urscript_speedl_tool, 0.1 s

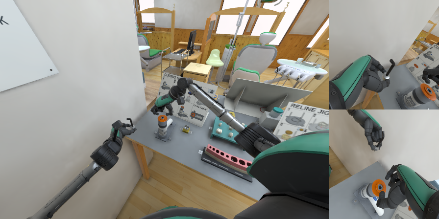R -11 424 442, 1 100 1, -100 1 9, 23, tips 16 20 107, 17 73 108, 6 43 74, -10 40 66, -22 39 59. L -163 433 360, 50 57 65, 79 1 -62, 8, tips 15 -31 124, 15 -64 125, 6 -45 63, -10 -43 56, -22 -42 51. Base. Head -20 40. Camera 612, 0 65 76, 100 0 0

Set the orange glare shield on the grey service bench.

speedl(in_tool([0.001, 0.000, 0.009, 0.00, 0.00, 0.00]), a=5) # right
rq_move(193) # right
set_thumb([0.000, 0.000, 0.000]) # right
set_index([0.000, 0.000, 0.000]) # right
set_middle([0.000, 0.000, 0.000]) # right
set_ring([0.000, 0.000, 0.000]) # right
set_little([0.000, 0.000, 0.000]) # right
speedl(in_tool([0.000, 0.000, 0.000, 0.00, 0.00, 0.00]), a=5) # left
rq_move(255) # left
set_thumb([-0.008, 0.020, 0.009]) # left
set_index([-0.007, -0.020, 0.010]) # left
set_middle([0.000, 0.000, 0.000]) # left
set_ring([0.000, 0.000, 0.000]) # left
set_little([0.000, 0.000, 0.000]) # left
set_base([0.000, 0.000, 0.00])
set_head([0.00, 0.00])
